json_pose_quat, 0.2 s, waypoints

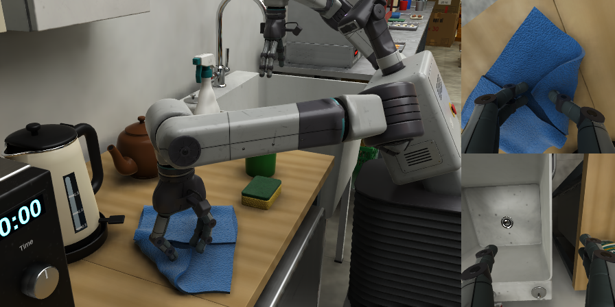R 544 43 191, 0 0 -100, 0 100 0, 126, tips 0 -75 146, 12 74 147, -12 74 147. L 446 782 26, -3 -5 -100, 50 86 -6, 31, tips 0 25 145, 12 -24 147, -12 -24 146. Camera 96 1353 501, 38 -83 -40, -91 -41 0
{"right": {"position": [0.544, 0.043, 0.191], "rotation": [0.001, -0.001, -1.000, 0.001], "gripper": 0.126, "thumb": [0.000, -0.075, 0.146], "index": [0.012, 0.074, 0.147], "middle": [-0.012, 0.074, 0.147]}, "left": {"position": [0.446, 0.782, 0.026], "rotation": [0.006, -0.261, -0.965, 0.028], "gripper": 0.031, "thumb": [0.000, 0.025, 0.145], "index": [0.012, -0.024, 0.147], "middle": [-0.012, -0.024, 0.146]}}

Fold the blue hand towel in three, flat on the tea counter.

{"right": {"position": [0.544, 0.042, 0.191], "rotation": [0.001, 0.000, -1.000, 0.001]}, "left": {"position": [0.447, 0.783, 0.021], "rotation": [0.006, -0.262, -0.965, 0.028], "gripper": 0.023, "thumb": [0.000, 0.020, 0.145], "index": [0.012, -0.019, 0.147], "middle": [-0.012, -0.020, 0.146]}}
